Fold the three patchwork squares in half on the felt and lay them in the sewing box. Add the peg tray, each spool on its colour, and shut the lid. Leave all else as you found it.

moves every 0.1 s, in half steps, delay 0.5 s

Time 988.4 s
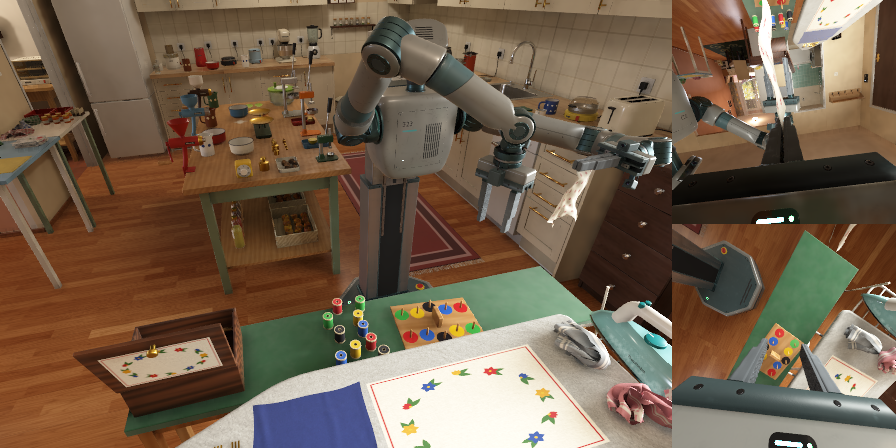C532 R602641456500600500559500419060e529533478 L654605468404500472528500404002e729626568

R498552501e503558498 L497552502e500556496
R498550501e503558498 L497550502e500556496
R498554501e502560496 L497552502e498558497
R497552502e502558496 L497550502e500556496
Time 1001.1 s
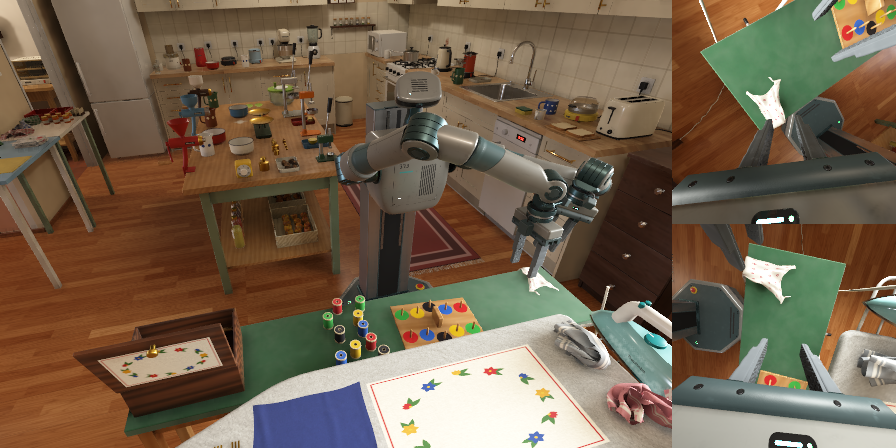C532 R633681458500600500528500404060e554584477 L663684486474597499405475518040e724659549

L502496496
hold
hold
hold
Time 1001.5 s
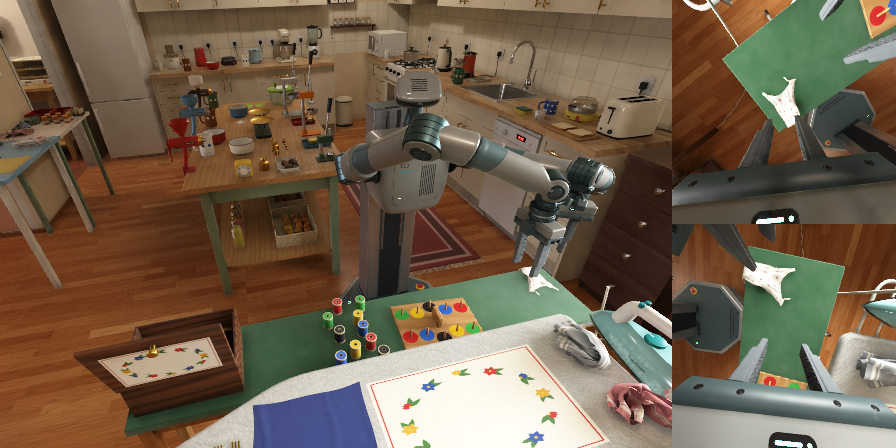C532 R635681458500600500528500404060e556585477 L667683483495600500403495523040e722650541

R493498500 L493504500500496500497e499500498
R488498496 L492514498500490500494e501496502
R480498491 L487528494500482500500e500488500
R474498488 L485540491500472500496e500486500
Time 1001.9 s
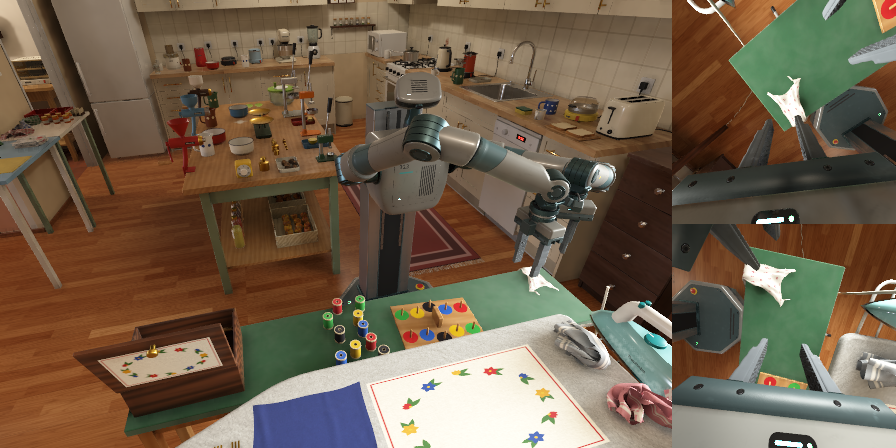C532 R635681459500600500528500404060e556585477 L668683482500600500403500524040e721646539

R465498486 L483550487500466500500e498488497
R460498482 L483556487500462500500e497492495
R458498482 L482558490500464500500e496506493
R457498480 L485558491498464501500e498516497
R456498478 L486554492498468501500
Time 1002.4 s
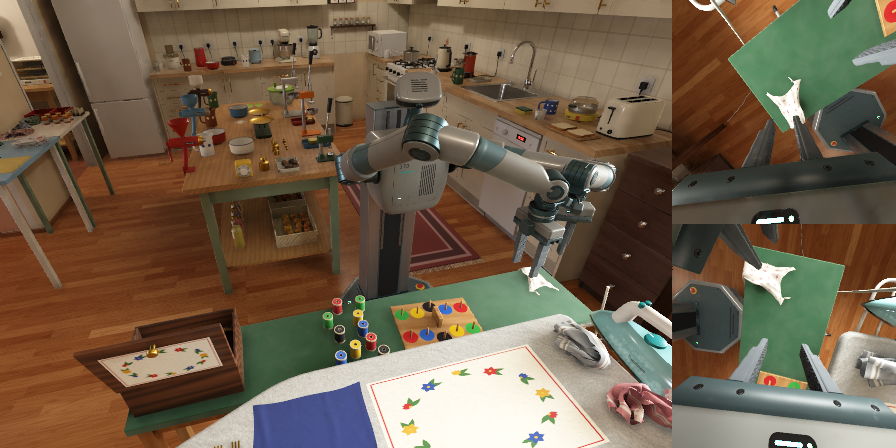C532 R634681458500600500528500404060e555585477 L667685481500600500402500520034e721645539

R453498478 L490550495498470501497
R449498476 L491546496499474498500
R449498476 L492546498499476498500
R454498480 L492542498500480500500
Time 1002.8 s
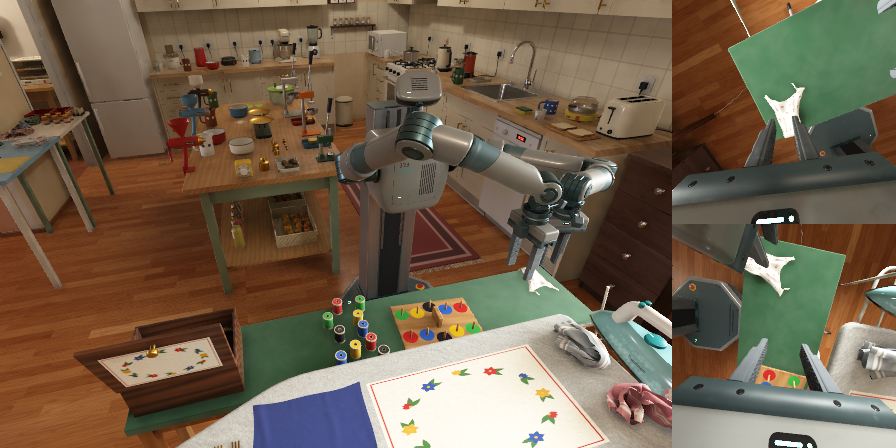C532 R628681455500600500528500404060e550583475 L664694479500600501400500500030e721644539

R463498483 L496538500500486500500
L497532499500492500500
L498526501
R496498500 L498518501
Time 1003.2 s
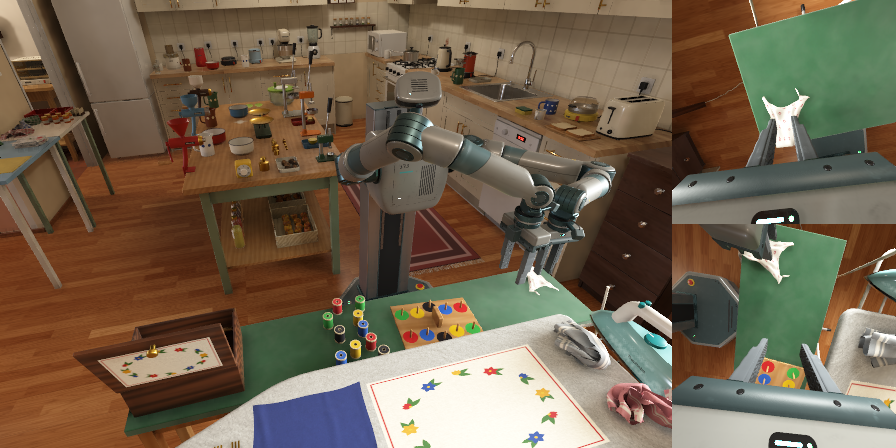C532 R621681451500600500528500404060e544583473 L663703478500600500402500482027e721648538

L498512501
L498508501
hold
L498500497
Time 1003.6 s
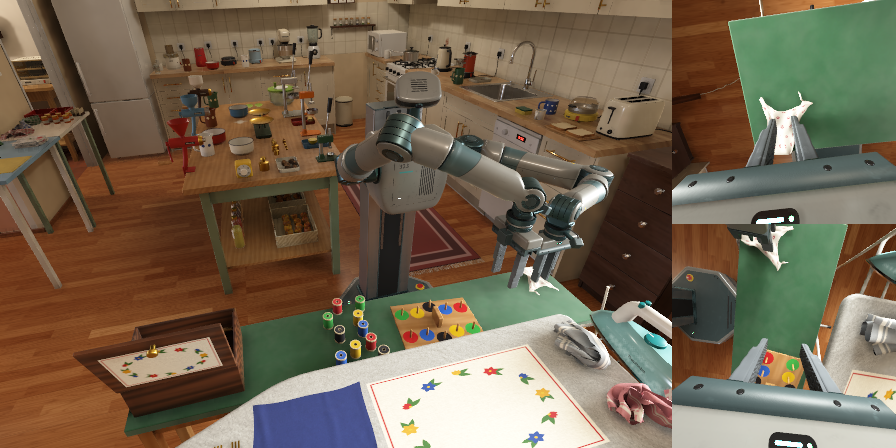C532 R615681448500600500528500404060e538583471 L662710477500600500404500473027e720651538

L499500491
L499500479
L498500471
L500500462
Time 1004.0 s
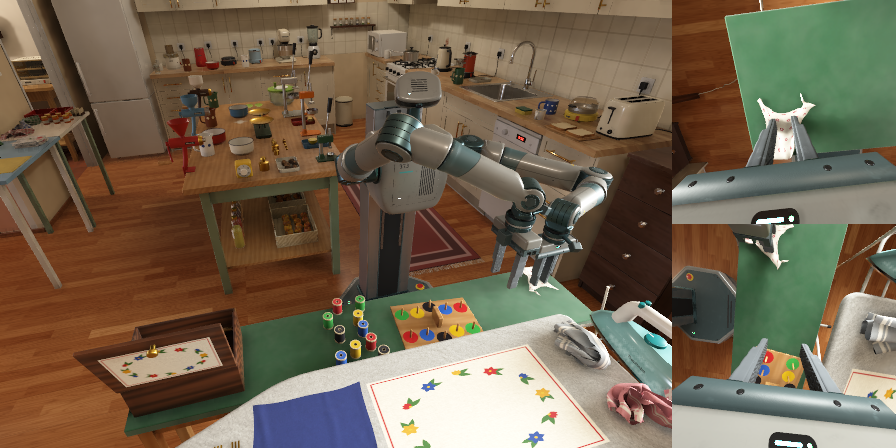C532 R615681448500600500528500404060e538583471 L662713477500600500404500473027e720653538

L500500455
L501500450
L499500446
L501500445
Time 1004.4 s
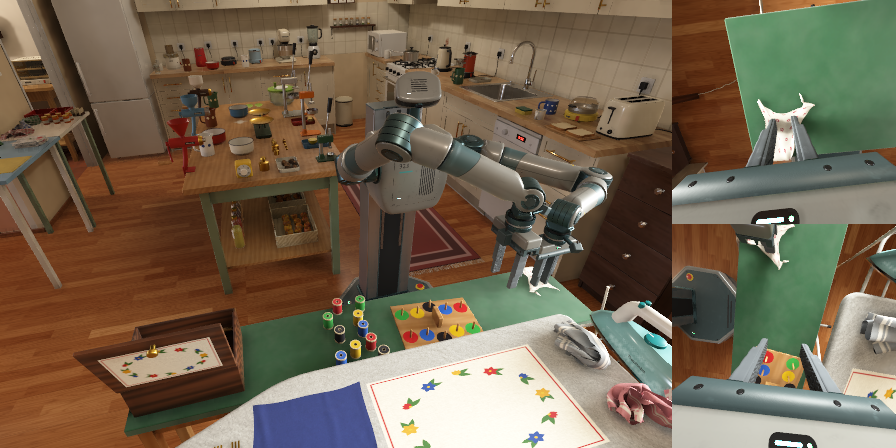C532 R615681448500600500528500404060e538583471 L662713476500600500404500473027e720653537

L500500448
L501500452
L499500458
L500500467
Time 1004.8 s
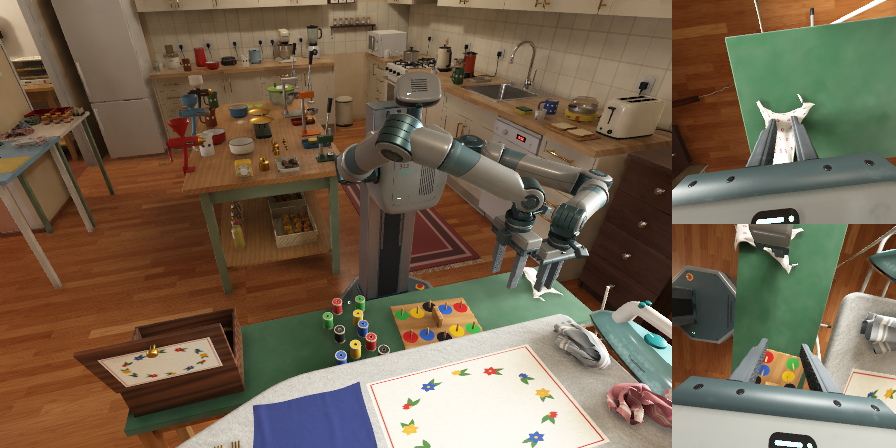C532 R615681448500600500528500404060e538583471 L662713469500600501404500473027e717653533

L499500477
L499500487
L498498494
L499488498
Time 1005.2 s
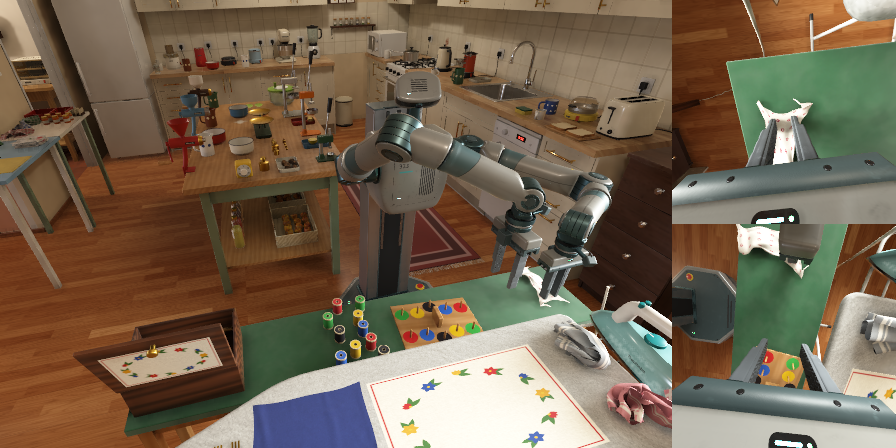C532 R615681448500600500528500404060e538583471 L663713461500600501404500473027e714653528

L498474501e501480497
L498454504e500474496
L495438508e500470496
L495430518e502470499
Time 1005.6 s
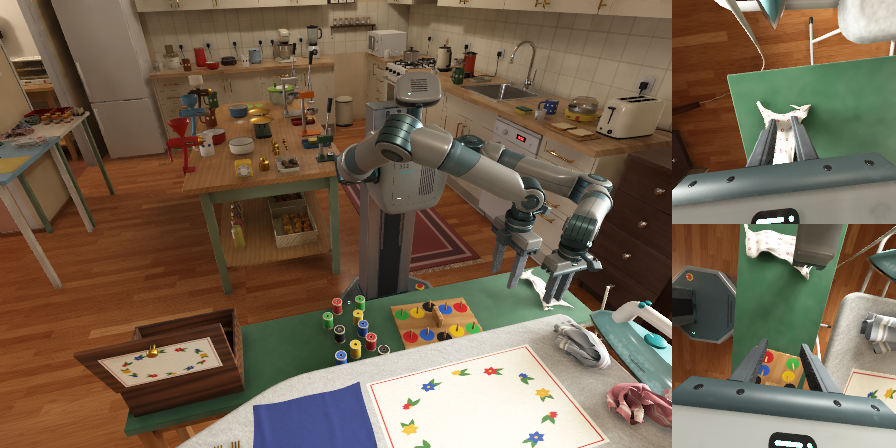C532 R615681448500600500528500404060e538583471 L663713457500600501404500473027e712653525

L493426526e508466505
Re503506501 L491426541
L490426551
L492434550
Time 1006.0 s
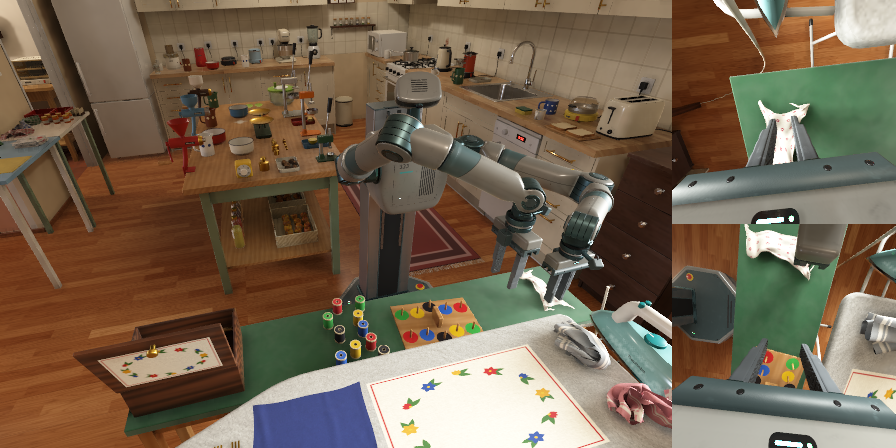C532 R615681447500600500528500404060e538583471 L663710456500600500404500473027e712651525

L492450543
L496470527
hold
Le501494502
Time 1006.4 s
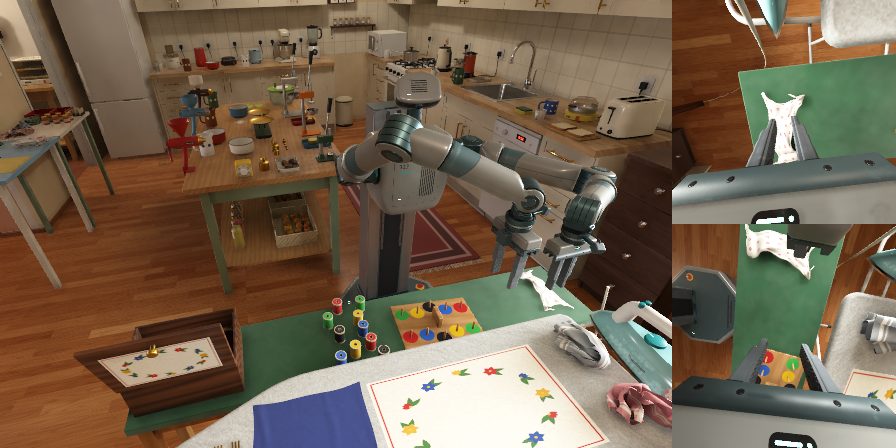C532 R615681448500600500528500404060e538583471 L662699460500600500404500473027e713645526

L497496502
hold
hold
hold
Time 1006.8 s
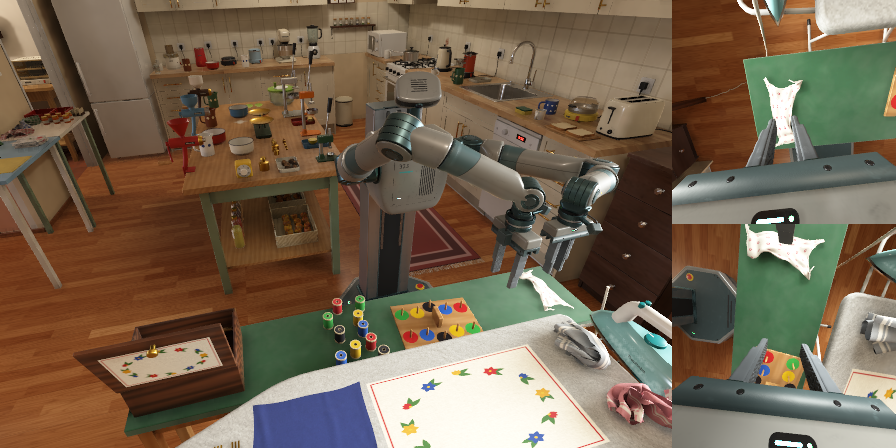C532 R615681448500600500528500404060e538582471 L661690467500600500404500473027e716640529

R500498500499498498500 L497498502
R503498501499494498500 L496498505
R507500500500488500500 L495500510
R510502501500482500500 L495500515
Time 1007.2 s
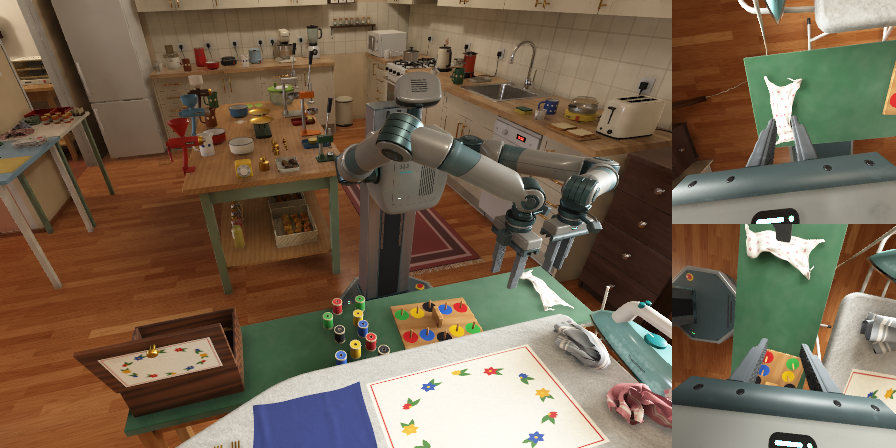C532 R615681448500600500528500404060e538582471 L661689467500600500404500473027e716639529

R517502501500474500500 L493502519
R522502500500468500497 L492502521
R525504498500464500500 L492502524
R528504499500462500500 L491502527500498500497
R531506500499458498500 L489502528500498500497
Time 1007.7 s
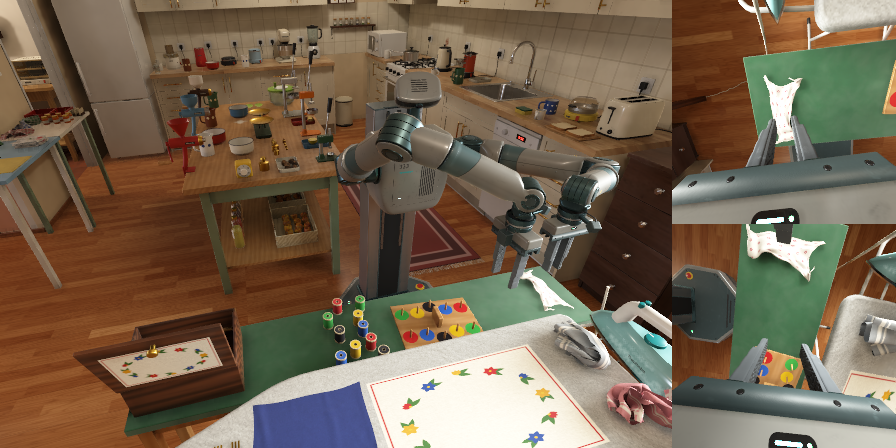C532 R615681447500600500530500405060e538583471 L661689468500600500404500473027e716639530

R532506501500456500500 L489502528
R533506500499454498500 L489502528
R533506500500454500497 L489504528
R533506500500456500500 L491504527
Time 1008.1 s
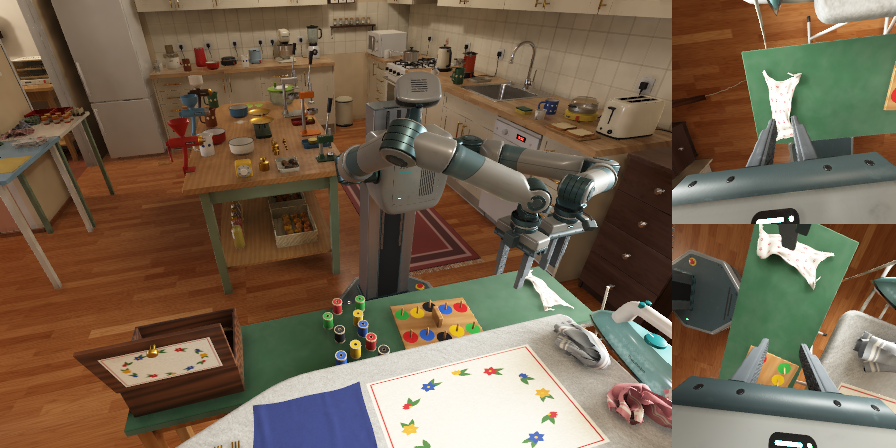C532 R619681447500600500545500411057e541586470 L660690471500600500404500473027e717640531

R534508502500456500500e538530500 L493504526
R534508502499456498500 L493504523
R537508502499456498500 L492504521
R540510503499454498500 L491506523
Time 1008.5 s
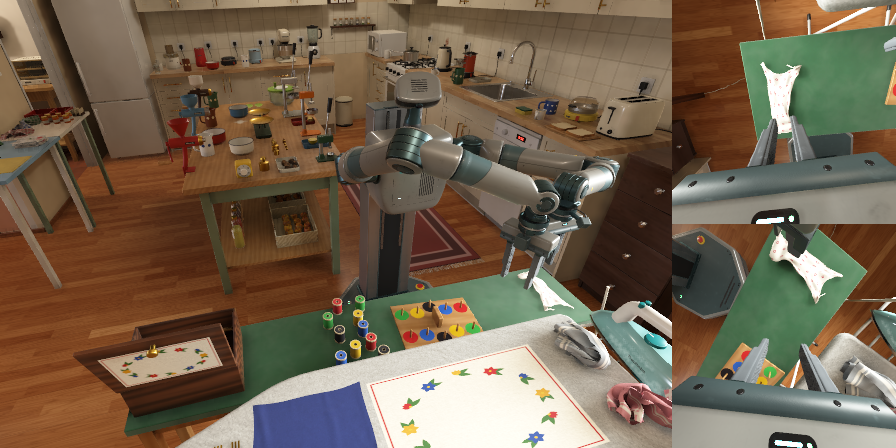C532 R624683447500600500566500424057e545591468 L659691475500600500404500472024e718640533

R543512504498454501500 L490506521
R544514503498452501497 L491506523
R546514506500450500500 L491506523
R548516505499450498500 L491508523
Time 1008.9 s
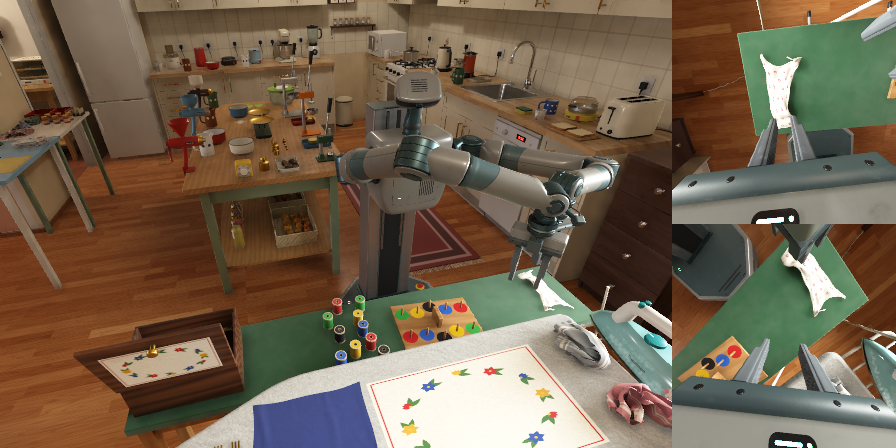C532 R630684447500600501582500443054e550595468 L658692479500600500404500472024e719641535

R548518508499452498500 L491508520
R548518508499456498500 L492508517
R546518509500458500500 L492510514500502500497
R543518508500464500500 L493510511
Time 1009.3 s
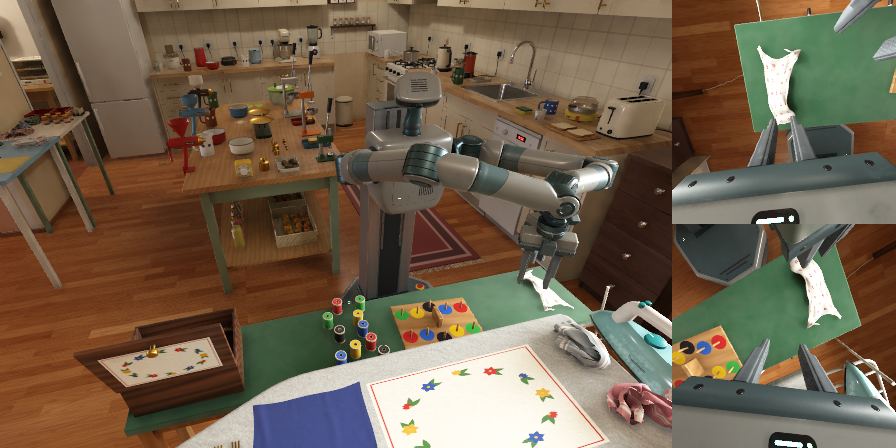C532 R638686447500600500594500467051e556601468 L657693482500600500404500472024e720641536

R541520509499468498500 L494512509
R538524511497474499500 L496512505500500500500
R536528512497478499500 L498516504
R536532515500482500500 L498518504
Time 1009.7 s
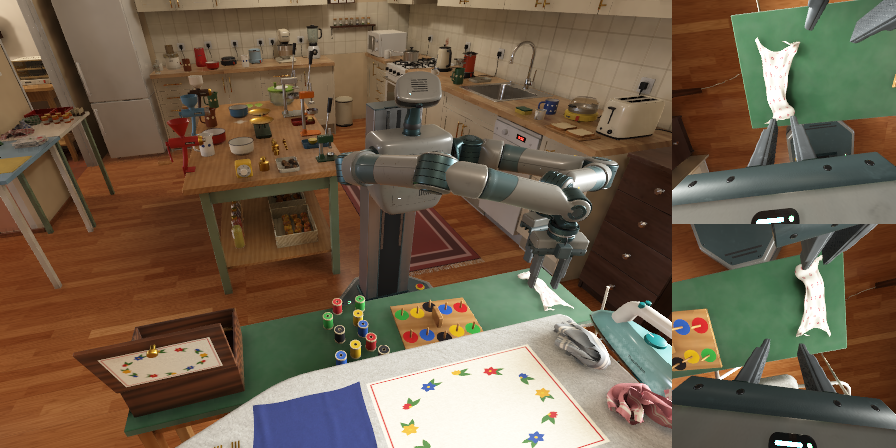C532 R646689448500600500600500494051e564607470 L656695486500600500404500472024e721642537

R537534517500484500500 L497520502
R534536516500486500500 L498522501
R531532516499488498500 L498520501
R522528512499490498500 L497516502
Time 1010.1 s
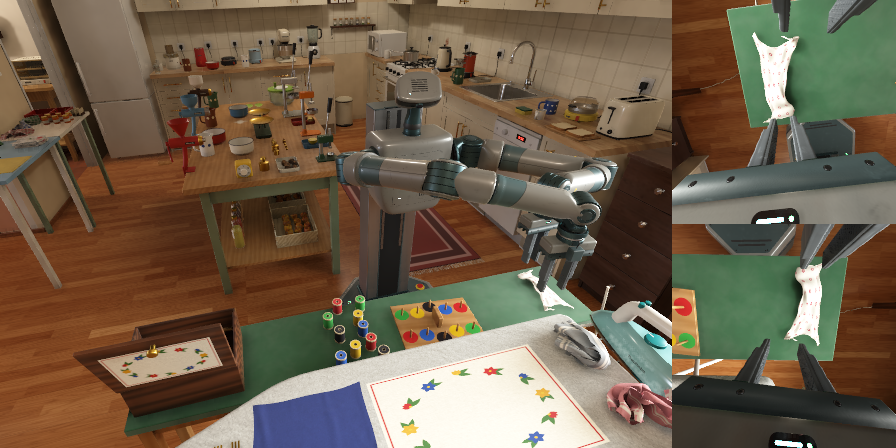C532 R653693449500600500599500513051e571613473 L655697487500600500404500473024e721643538

R515518509 L497512502
R507510507
hold
hold
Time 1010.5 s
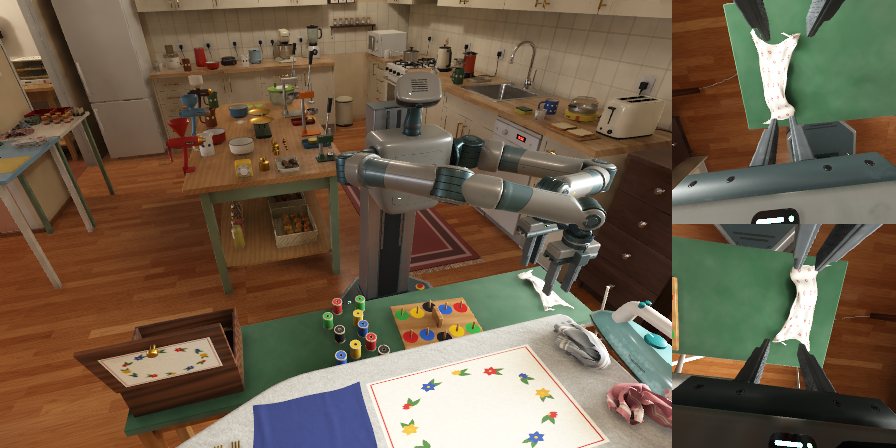C532 R659698452500600501597500523051e578619476 L655700487500600500404500473021e721645538

hold
R495516503 L502514499
R493532504 L503530498
R493542504 L503540498
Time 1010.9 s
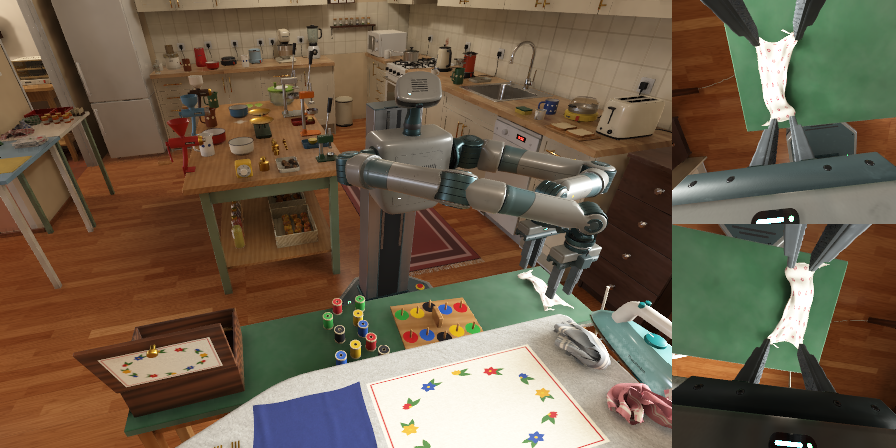C532 R663703453500600500596500527051e581623478 L655703487500600500404500473021e721647538

R497540502 L502540499
R497534502 L500534500e499512503
R498528504 L499528503
R497522502 L499522503
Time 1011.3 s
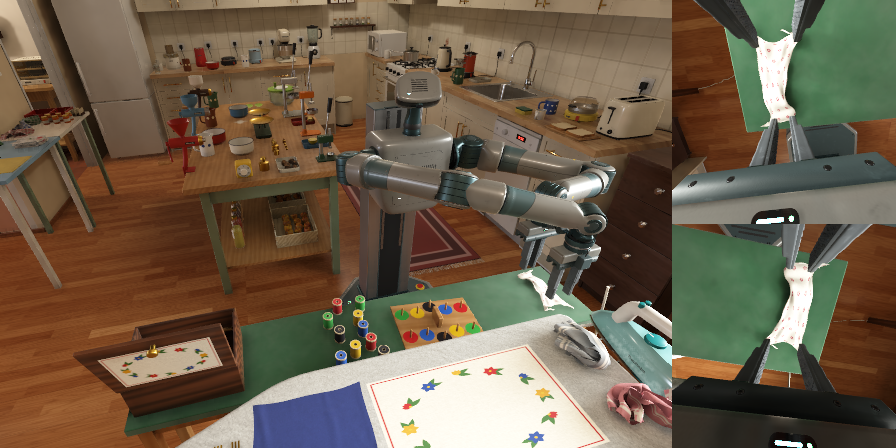C532 R663704454500600500596500527051e581623478 L655704487500600500404500473021e721647538

R497516502 L497516502
R497512502500500500497 L497512502
R497508502 L497508502500500500507
R498508501500500500504
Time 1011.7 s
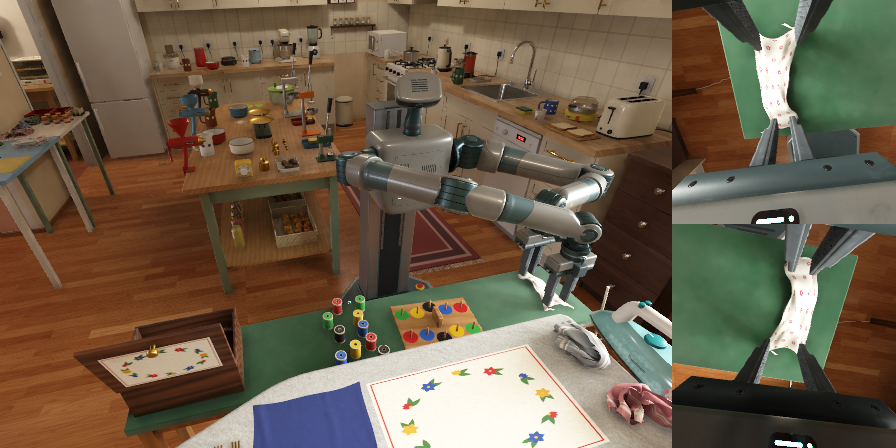C532 R663711454500600500596500527051e581627477 L656711487500600500404500473021e721650539

hold
hold
R497508499502500499504 L497508502500500500506
hold
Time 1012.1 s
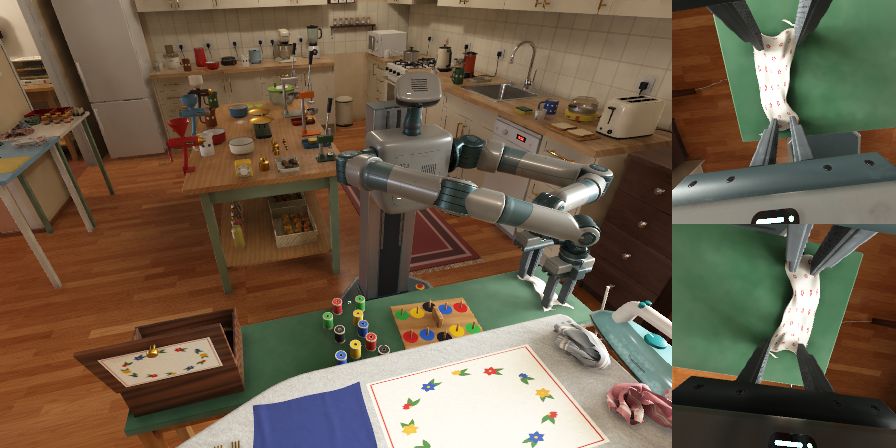C532 R662713454500600500596500527048e582629477 L656713487500600500404500473021e721651540

R497508499500500500503 L497508502500500500507
hold
R496508498499500498504 L498508504502500499506
hold
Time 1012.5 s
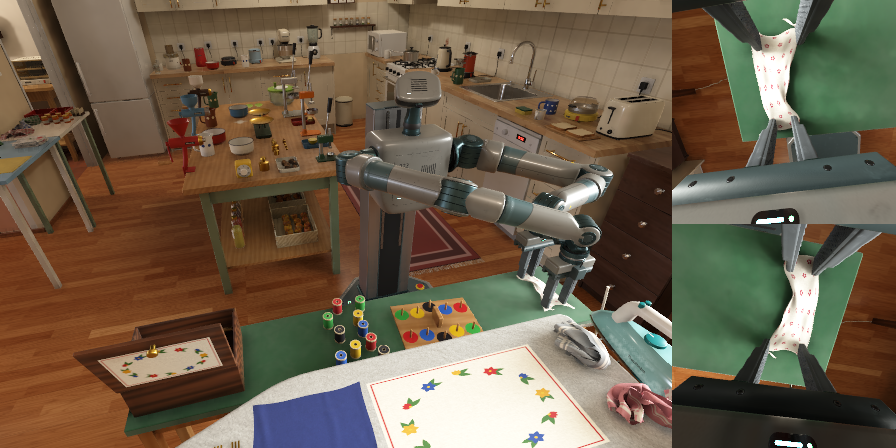C532 R663713454500600500596500527055e582629478 L656713487500600500404500473032e721651540

R495508496500500500504 L498508504502500499507
hold
R494508494500498500504 L496508505500500500506
hold
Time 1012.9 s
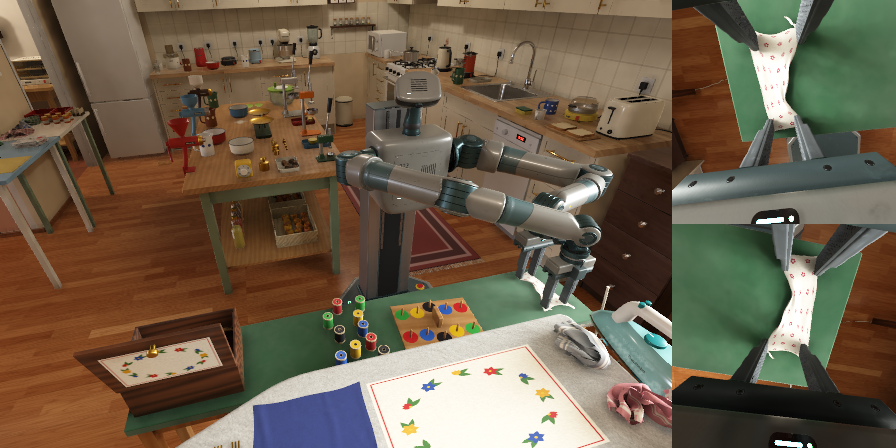C532 R663713454500600500596500527061e583630478 L655713487500600499404500473043e721651540

R497508495499500498504 L496508505500500500507
L496508505
R496508493500500500504 L499508506503500501506
hold
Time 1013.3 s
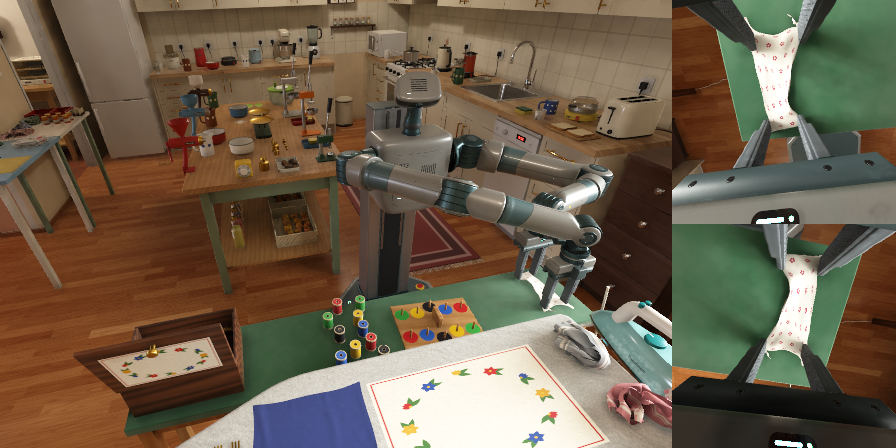C532 R663713454500600500596500527067e583630478 L656713487500600500404500472054e721651539

R496508493500500500503 L499508506501500502506
R496508493499500498500
R496508493499500498504 L499508506500500500507
hold
